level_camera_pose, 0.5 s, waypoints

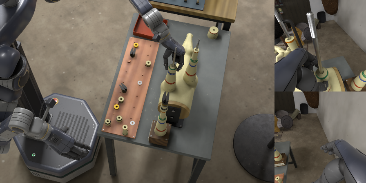R -203 1405 556, 34 87 36, 72 0 -70, 96, tips 15 -12 123, 21 106 124, 4 106 125, -13 107 122, -28 104 102. L 174 1515 930, -8 87 -49, -99 -1 15, 20, tips 14 -21 124, 15 -67 125, 7 -45 62, -10 -43 56, -22 -42 51. Base. Camera 1847, 1 88 47, 100 -1 0
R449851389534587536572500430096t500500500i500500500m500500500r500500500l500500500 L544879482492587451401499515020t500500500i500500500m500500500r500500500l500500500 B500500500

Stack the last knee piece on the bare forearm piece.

L544880483492587451401500515005t501487497i502513497
